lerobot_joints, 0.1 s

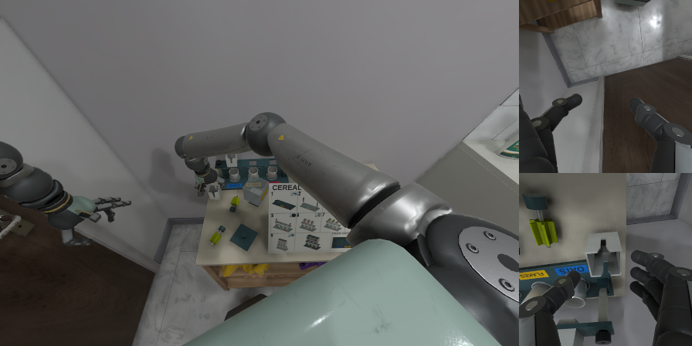R joints 88 -3 -121 52 -62 2 86, 676 -42 104, 23 -12 -97, 43 90 -1, 65, tips 0 -42 145, 23 41 147, 0 40 147, -23 40 147. L joints 107 48 -119 94 -74 10 92, 554 333 224, 0 0 -100, -74 68 0, 60, tips 0 40 145, 23 -103 129, 0 -38 147, -23 -102 129. Torso joints 782. Base. Head -25 48. Camera 128 -31 756, 60 -28 -75, -42 -91 0
{"right_j1.pos": 88.0, "right_j2.pos": -3.2, "right_j3.pos": -121.4, "right_j4.pos": 52.2, "right_j5.pos": -62.2, "right_j6.pos": 1.9, "right_j7.pos": 85.6, "right_grip.pos": 51, "right_thumb_x.pos": 0.0, "right_thumb_y.pos": -42.2, "right_thumb_z.pos": 144.7, "right_index_x.pos": 23.0, "right_index_y.pos": 40.5, "right_index_z.pos": 146.6, "right_middle_x.pos": 0.0, "right_middle_y.pos": 40.2, "right_middle_z.pos": 146.6, "right_ring_x.pos": -23.0, "right_ring_y.pos": 40.2, "right_ring_z.pos": 146.6, "left_j1.pos": 107.4, "left_j2.pos": 48.3, "left_j3.pos": -118.5, "left_j4.pos": 93.9, "left_j5.pos": -73.9, "left_j6.pos": 10.1, "left_j7.pos": 91.7, "left_grip.pos": 48, "left_thumb_x.pos": 0.0, "left_thumb_y.pos": 39.8, "left_thumb_z.pos": 144.7, "left_index_x.pos": 23.0, "left_index_y.pos": -102.5, "left_index_z.pos": 129.1, "left_middle_x.pos": 0.0, "left_middle_y.pos": -38.3, "left_middle_z.pos": 146.7, "left_ring_x.pos": -23.0, "left_ring_y.pos": -102.2, "left_ring_z.pos": 129.0, "t1.pos": 781.6, "forward.pos": 0.0, "left.pos": 0.0, "turn_left.pos": 0.0, "pan.pos": -24.8, "tilt.pos": 48.1}

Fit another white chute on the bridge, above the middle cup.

{"right_j1.pos": 86.1, "right_j2.pos": -4.1, "right_j3.pos": -122.1, "right_j4.pos": 49.7, "right_j5.pos": -61.0, "right_j6.pos": 1.8, "right_j7.pos": 84.7, "right_grip.pos": 45, "right_thumb_x.pos": 0.0, "right_thumb_y.pos": -37.7, "right_thumb_z.pos": 144.7, "right_index_x.pos": 23.0, "right_index_y.pos": 36.0, "right_index_z.pos": 146.6, "right_middle_x.pos": 0.0, "right_middle_y.pos": 35.7, "right_middle_z.pos": 146.6, "right_ring_x.pos": -23.0, "right_ring_y.pos": 35.7, "right_ring_z.pos": 146.6, "left_j1.pos": 107.4, "left_j2.pos": 48.3, "left_j3.pos": -118.5, "left_j4.pos": 93.8, "left_j5.pos": -73.9, "left_j6.pos": 10.1, "left_j7.pos": 91.7, "left_grip.pos": 49, "left_thumb_x.pos": 0.0, "left_thumb_y.pos": 40.1, "left_thumb_z.pos": 144.7, "left_index_x.pos": 23.0, "left_index_y.pos": -101.7, "left_index_z.pos": 129.9, "left_middle_x.pos": 0.0, "left_middle_y.pos": -38.6, "left_middle_z.pos": 146.7, "left_ring_x.pos": -23.0, "left_ring_y.pos": -102.2, "left_ring_z.pos": 129.0, "t1.pos": 781.6, "forward.pos": 0.0, "left.pos": -0.1, "turn_left.pos": 0.0, "pan.pos": -24.7, "tilt.pos": 48.1}
